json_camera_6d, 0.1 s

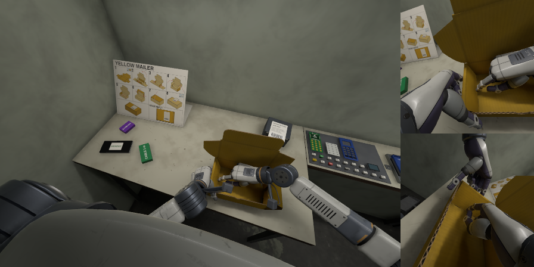R 143 215 674, -19 55 82, -92 -40 5, 0, tips 33 78 95, 28 108 122, 5 40 64, -10 37 58, -22 37 55. L 51 199 629, 37 54 75, 9 79 -61, 72, tips 15 12 123, 15 -106 123, 6 -44 74, -10 -40 66, -21 -39 60. Head 18 52. Camera 1533, 0 -61 -79
{"right": {"position": [0.143, 0.215, 0.674], "rotation": [-0.350, 0.737, -0.577, -0.916, -0.398, 0.048], "gripper": 0.000, "thumb": [0.033, 0.078, 0.095], "index": [0.028, 0.108, 0.122], "middle": [0.005, 0.040, 0.064], "ring": [-0.010, 0.037, 0.058], "little": [-0.022, 0.037, 0.055]}, "left": {"position": [0.051, 0.199, 0.629], "rotation": [0.924, -0.298, -0.240, 0.095, 0.786, -0.611], "gripper": 0.072, "thumb": [0.015, 0.012, 0.123], "index": [0.015, -0.106, 0.123], "middle": [0.006, -0.044, 0.074], "ring": [-0.010, -0.040, 0.066], "little": [-0.021, -0.039, 0.060]}, "head": [0.315, 0.909]}

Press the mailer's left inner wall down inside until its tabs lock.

{"right": {"position": [0.143, 0.215, 0.674], "rotation": [-0.351, 0.738, -0.577, -0.916, -0.398, 0.049], "gripper": 0.000, "thumb": [0.033, 0.079, 0.095], "index": [0.029, 0.113, 0.120], "middle": [0.005, 0.040, 0.064], "ring": [-0.010, 0.037, 0.058], "little": [-0.021, 0.037, 0.055]}, "left": {"position": [0.048, 0.202, 0.628], "rotation": [0.925, -0.288, -0.248, 0.082, 0.787, -0.611], "gripper": 0.073, "thumb": [0.015, 0.013, 0.123], "index": [0.017, -0.107, 0.123], "middle": [0.006, -0.044, 0.074], "ring": [-0.010, -0.040, 0.066], "little": [-0.021, -0.039, 0.060]}, "head": [0.316, 0.908]}
